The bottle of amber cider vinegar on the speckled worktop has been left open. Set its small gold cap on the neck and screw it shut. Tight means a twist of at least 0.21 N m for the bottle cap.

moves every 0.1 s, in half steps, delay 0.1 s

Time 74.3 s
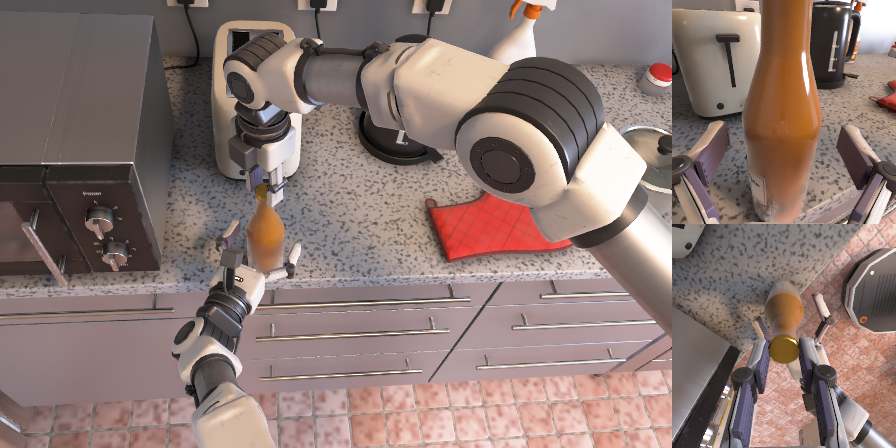C556 R491666374500600500575500434028e550582328 L492700374535508593594500465094e500649264

L503494492500500500460
L505494491500500500490
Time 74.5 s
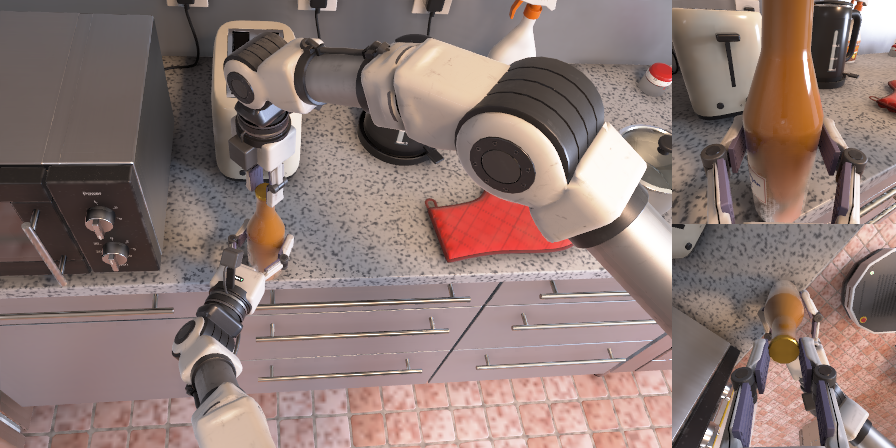C556 R491666374501600500575500434028e550582328 L491700374535508593594500465060e500650264

L505494491500500500490
L505494491500500500490
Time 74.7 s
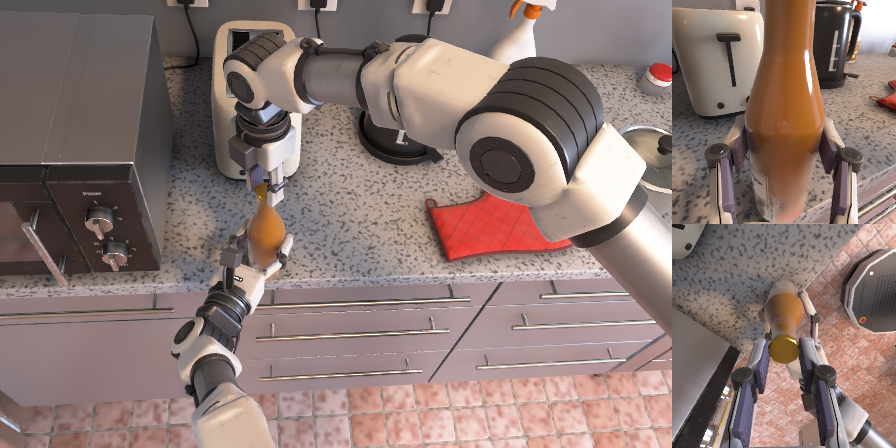C556 R491666374501600500575499434028e550582328 L491700374535508593594500465060e500649264

hold
hold
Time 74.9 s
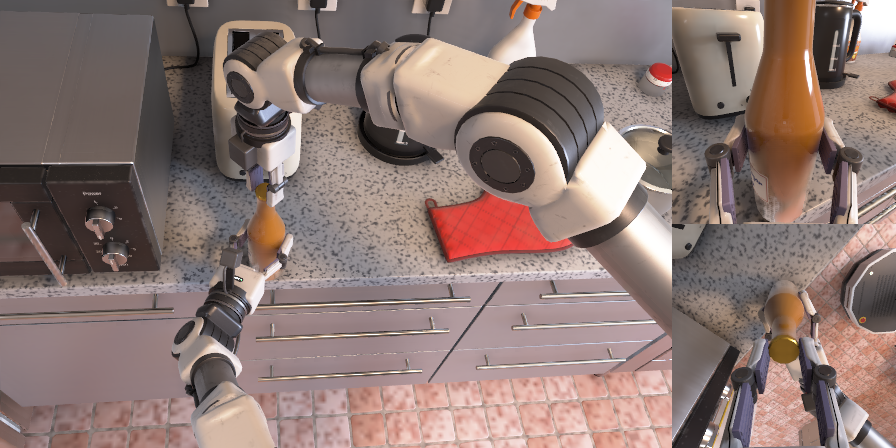C556 R491666374501600500575499434028e550582328 L492700374535508593594499465060e500649265

L504494494
hold
hold
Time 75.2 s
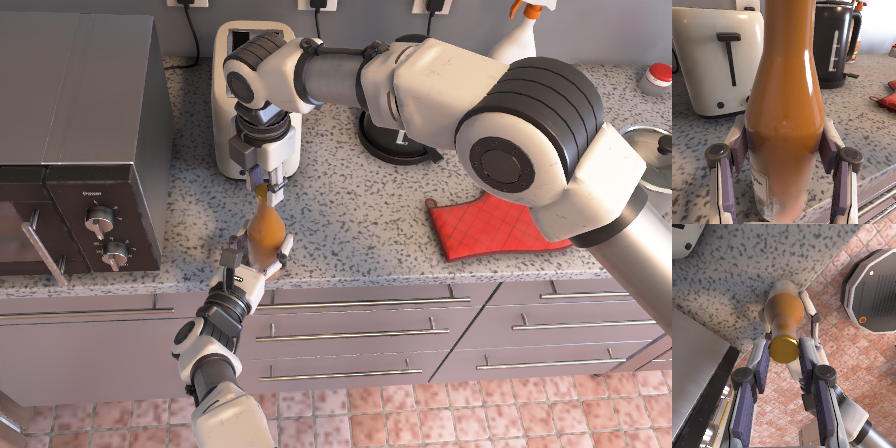C556 R491666374501600500575500434028e550582328 L492700374535508593594499465060e500649265

hold
R500498496500512500500
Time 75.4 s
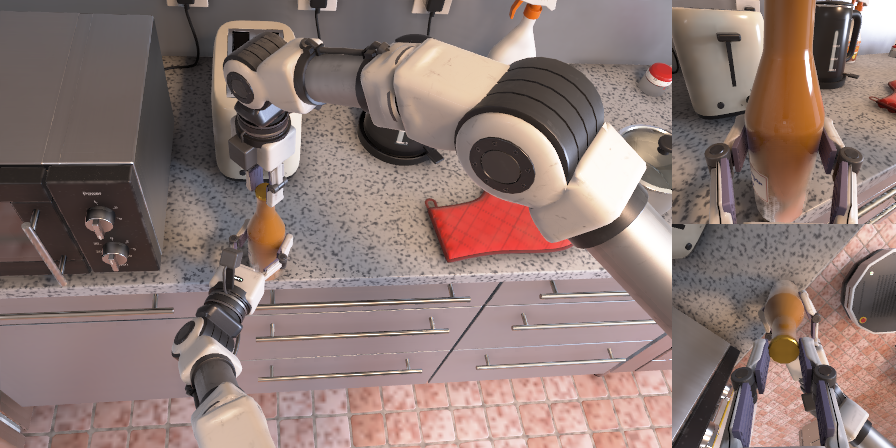C556 R491666374501600500575500434028e550582328 L491700374535508593594499465060e500649264

R500498496500526500500
R500498496501536502500
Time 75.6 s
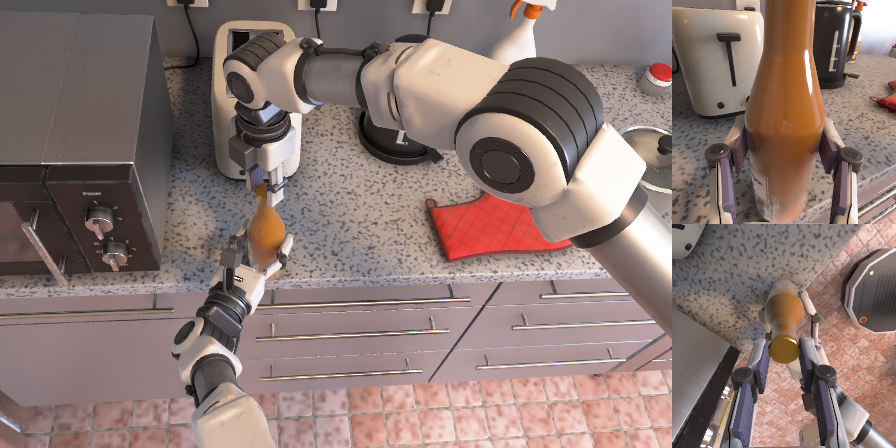C556 R491666374501600500574499433028e550582328 L492700374535508593594499465060e500649264

R500498496501538502500
R502498495501536502500
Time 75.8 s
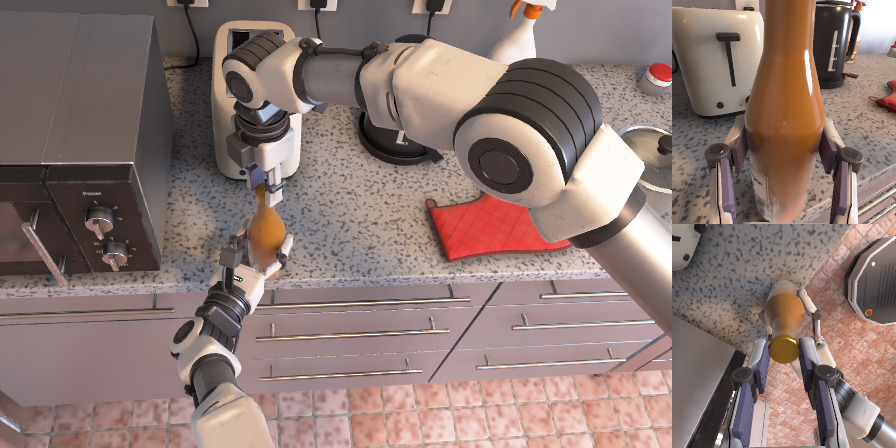C556 R491666374501600500566499425028e550582328 L491700374535508593594499465060e500649264

R501498497500530500500
hold
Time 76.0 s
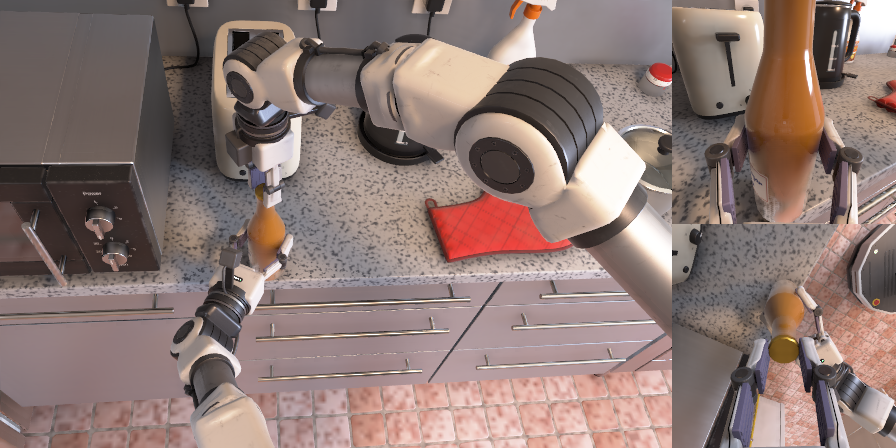C556 R491666374501600500557500418028e550582328 L492700374536508593593499464060e500650264

L504494494503498501500
R502498495503504501500
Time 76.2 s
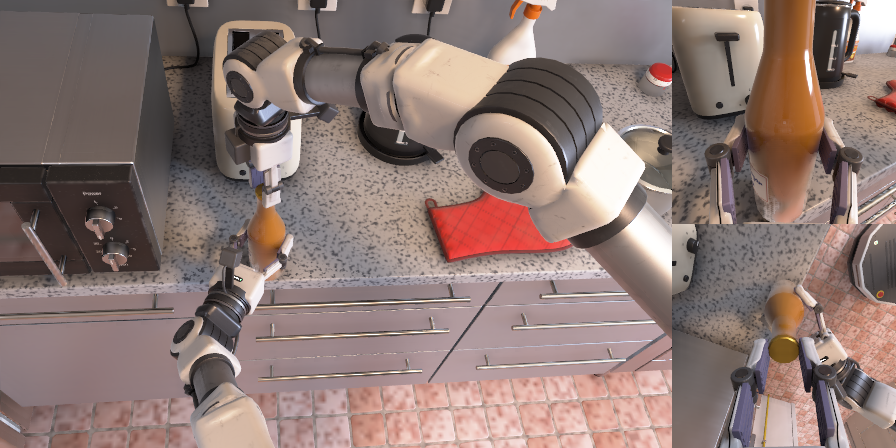C556 R491666374501600500552499414028e550582329 L492700374536509593593499464060e500650264

hold
hold
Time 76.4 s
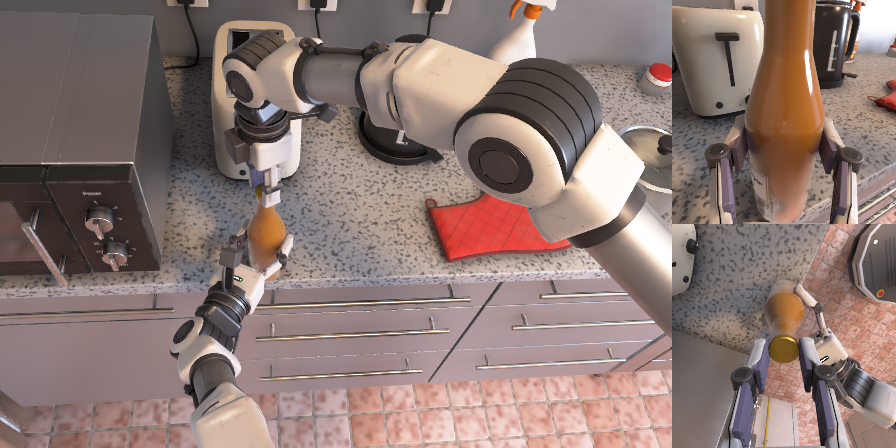C556 R491666374501600500551500414028e550582328 L492700374536509593593499464060e500650264

hold
R503494497500500500500 L503496492500500500500
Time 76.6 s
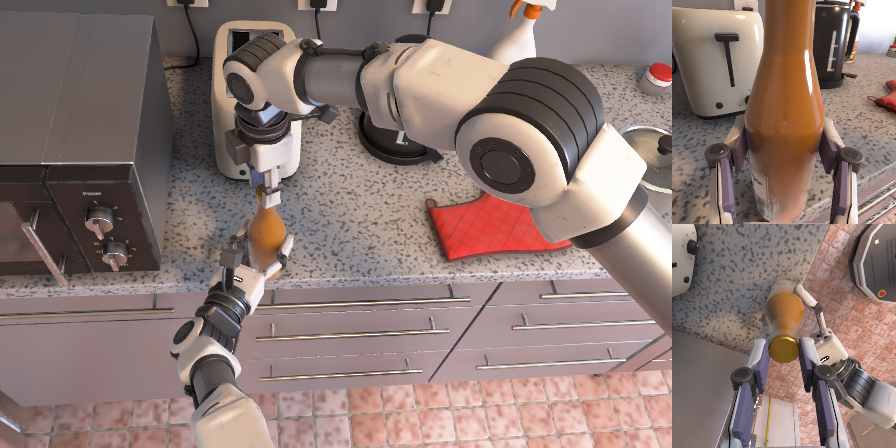C556 R491666374501600500551500414028e550582328 L492700374536508593593499464060e500650264

hold
hold
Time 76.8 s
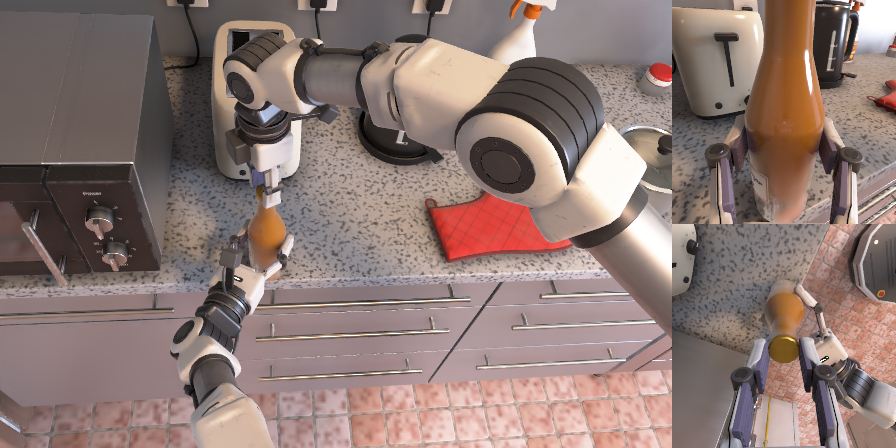C556 R491666374501600500552500414028e550582328 L492700374536508593593499464060e500650264

hold
R502494495500500500500 L503494492500500500500
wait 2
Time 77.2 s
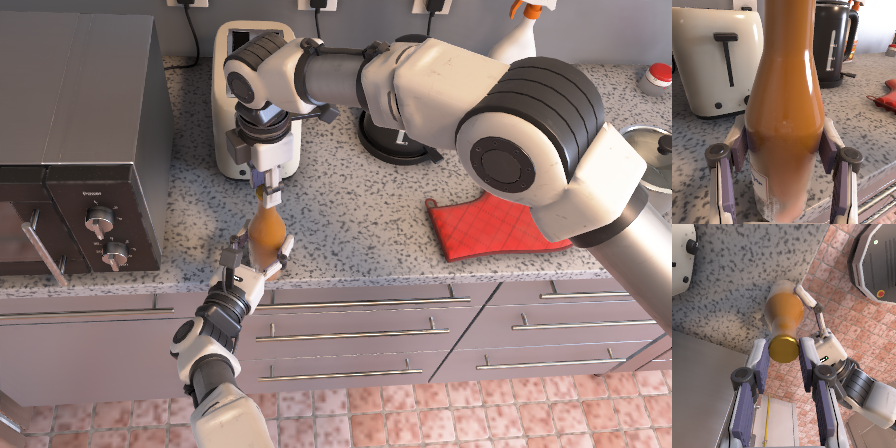C556 R491666374501600500552499414028e550582328 L492700374536508593593499464060e500650264

hold
R502498495500500500515 L503494492500500500537
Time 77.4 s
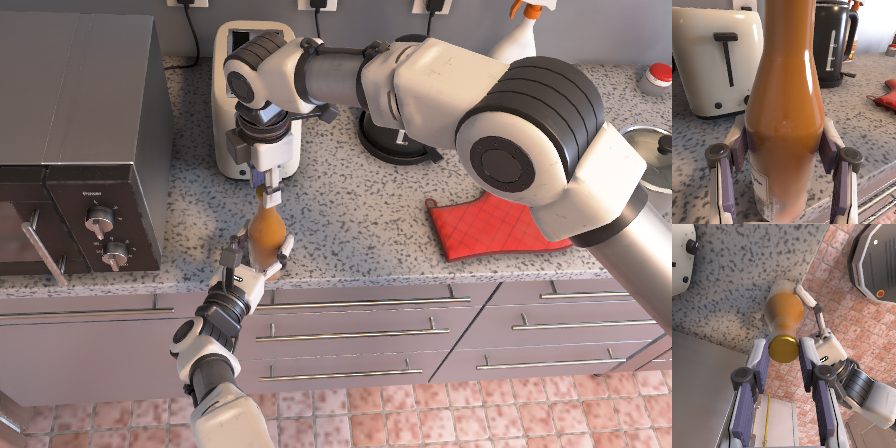C556 R491666374501600500552499414028e550582328 L492700374536509593593500464060e500650264

hold
hold
